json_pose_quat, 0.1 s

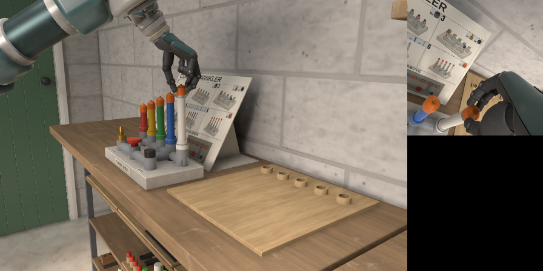R 289 -600 247, 2 1 -100, 8 -100 -1, 16, tips 15 32 124, 24 64 125, 5 64 125, -10 43 56, -22 41 51. Base. Camera -563 -398 322, 93 -29 -23, -30 -95 0
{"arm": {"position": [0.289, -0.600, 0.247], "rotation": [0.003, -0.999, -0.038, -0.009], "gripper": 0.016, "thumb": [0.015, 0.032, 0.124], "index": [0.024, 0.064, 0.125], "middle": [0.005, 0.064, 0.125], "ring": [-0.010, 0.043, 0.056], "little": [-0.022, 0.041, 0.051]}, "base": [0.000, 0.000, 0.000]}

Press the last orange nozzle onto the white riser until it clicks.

{"arm": {"position": [0.289, -0.600, 0.237], "rotation": [0.004, -0.999, -0.038, -0.008], "gripper": 0.002, "thumb": [0.018, 0.058, 0.113], "index": [0.022, 0.050, 0.121], "middle": [0.005, 0.050, 0.119], "ring": [-0.011, 0.043, 0.056], "little": [-0.022, 0.042, 0.051]}}
